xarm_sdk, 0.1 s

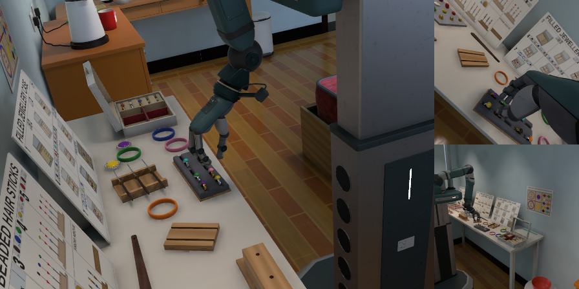R 13 398 83, 0 0 -100, -7 100 0, 16, tips 15 31 124, 24 62 126, 6 62 125. Base. Camera -905 607 615, 86 -21 -47, -30 -94 -14
arm.set_servo_cartesian([12.9, 398.4, 83.3, -180.0, -0.1, -175.8])
arm.set_gripper_position(140)
arm.move_thumb(14.9, 31.4, 124.5)
arm.move_index(23.8, 62.4, 125.6)
arm.move_middle(6.1, 62.1, 125.1)
base.move(0.0, 0.0, 0.0)

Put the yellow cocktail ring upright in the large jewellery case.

arm.set_servo_cartesian([13.6, 398.4, 83.3, -180.0, -0.2, -175.8])
arm.move_thumb(15.0, 31.4, 124.5)
arm.move_middle(6.1, 61.9, 125.4)
base.move(-12.8, 0.0, 0.0)
